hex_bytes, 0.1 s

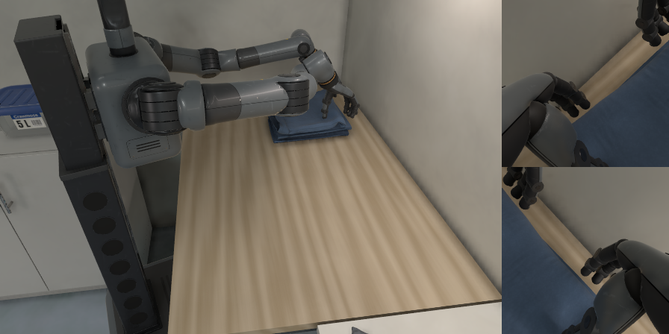R 277 635 1196, -5 100 -2, 94 5 33, 73, tips 17 2 124, 28 91 125, 6 92 125, -17 91 121. L 257 634 1370, -5 100 0, -100 -5 2, 73, tips 17 -2 124, 28 -91 125, 6 -91 124, -17 -91 121. Base. Camera 705, -2 58 81, 100 4 0

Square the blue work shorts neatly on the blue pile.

7FF8157F88008008003D28008008008008008008008008008008008007FA7EE7FB8008008003D5800800800800800800800800800800800800800800800
